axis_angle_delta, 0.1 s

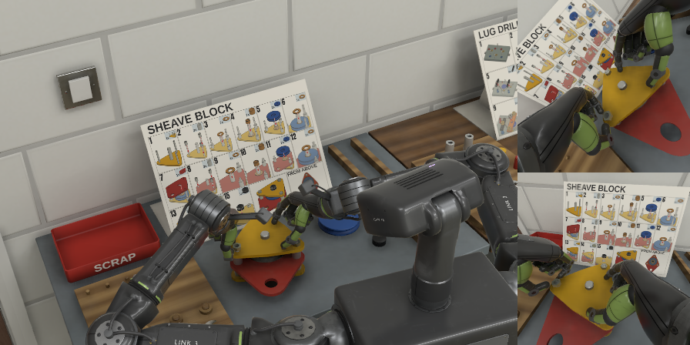R 433 130 95, 2 57 -82, 100 3 4, 44, tips 23 8 124, 15 89 124, 6 43 74, -10 40 66, -22 39 59. L 425 248 84, -1 0 -100, -94 35 0, 10, tips 18 -29 106, 18 -65 108, 6 -43 75, -10 -40 66, -22 -39 60. Base. Camera -752 471 1178, 78 -19 -60, -28 -96 -5

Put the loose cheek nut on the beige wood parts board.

right position: -0.2 0.0 -1.9; rotation: -0.45 0.89 -0.01 3.0; gripper: 2.9; thumb: -0.5 0.4 0.0; index: -0.4 -0.8 0.0; middle: 0.0 0.0 0.0; ring: 0.0 0.0 0.0; little: 0.0 0.0 0.0
left position: -0.2 -0.9 0.0; rotation: 0.92 -0.30 0.26 0.1; gripper: 1.0; thumb: 0.0 0.0 0.1; index: 0.0 0.1 0.0; middle: 0.0 0.0 0.0; ring: -0.1 0.0 0.0; little: 0.0 0.0 0.0
base: 0.0 0.0 0.0
